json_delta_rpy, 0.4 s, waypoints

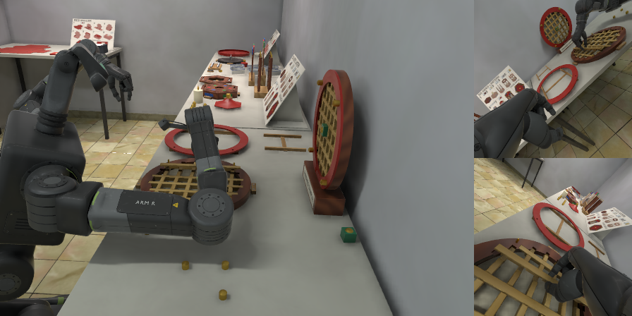R 532 -3 47, 3 4 -100, 50 87 5, 1, tips 15 34 124, 16 56 126, 7 45 62, -10 42 56, -22 42 51. L 399 474 154, 13 -11 -99, -76 63 -17, 15, tips 15 -26 124, 15 -69 125, 6 -43 74, -10 -40 66, -22 -39 59. Base. Camera 152 -955 547, 43 80 -42, 89 -46 4

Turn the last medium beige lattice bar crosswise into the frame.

{"right": {"position": {"x": 0.0, "y": -0.1, "z": -3.5}, "rotation": {"roll": 0.2, "pitch": 0.0, "yaw": -0.2}, "grip": 0.00, "thumb": {"thumb_x": 1.0, "thumb_y": 10.3, "thumb_z": -3.8}, "index": {"index_x": 2.1, "index_y": -10.7, "index_z": -3.7}, "middle": {"middle_x": -0.1, "middle_y": 0.1, "middle_z": 0.6}, "ring": {"ring_x": -0.1, "ring_y": 0.2, "ring_z": -0.3}, "little": {"little_x": 0.8, "little_y": -0.9, "little_z": 0.6}}, "left": {"position": {"x": -0.2, "y": 0.2, "z": 0.2}, "rotation": {"roll": -0.1, "pitch": 0.0, "yaw": 0.0}, "thumb": {"thumb_x": 0.0, "thumb_y": 0.3, "thumb_z": 0.0}, "index": {"index_x": -0.2, "index_y": 0.4, "index_z": -0.1}, "middle": {"middle_x": 0.0, "middle_y": -0.2, "middle_z": 0.4}, "ring": {"ring_x": 0.0, "ring_y": 0.0, "ring_z": -0.2}, "little": {"little_x": 0.6, "little_y": -0.1, "little_z": -0.8}}, "base": {"forward": 0.1, "left": 0.1, "turn_left": 0.0}}
